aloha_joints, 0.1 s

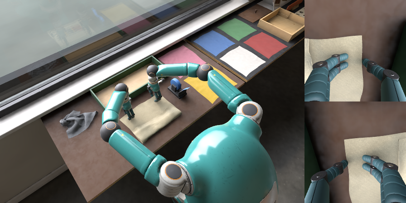R joints 112 39 -83 60 -83 83 45, 623 -95 20, -5 0 -100, -100 -1 5, 34, tips 0 -26 145, 12 25 146, -12 25 147. L joints 113 44 -87 65 -80 80 45, 617 121 18, -5 -1 -100, 100 0 -5, 33, tips 0 25 145, 12 -25 146, -12 -25 146. Torso joints 369. Base. Camera -69 425 1119, 49 -35 -80, -61 -79 -2
[1.968, 0.762, -1.526, 1.143, -1.401, 1.394, 0.792, 0.26, 0.000, 0.025, 0.145, 0.012, -0.025, 0.146, -0.012, -0.025, 0.146, 1.952, 0.675, -1.456, 1.055, -1.456, 1.448, 0.784, 0.27, 0.000, -0.026, 0.145, 0.012, 0.025, 0.146, -0.012, 0.025, 0.147, 0.369, 0.000, 0.000, 0.000]

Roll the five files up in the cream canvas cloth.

[1.963, 0.758, -1.527, 1.138, -1.403, 1.390, 0.789, 0.27, 0.000, 0.025, 0.145, 0.012, -0.024, 0.147, -0.012, -0.024, 0.146, 1.947, 0.670, -1.458, 1.048, -1.458, 1.443, 0.781, 0.27, 0.000, -0.026, 0.146, 0.012, 0.025, 0.146, -0.012, 0.025, 0.146, 0.369, 0.000, 0.000, 0.000]
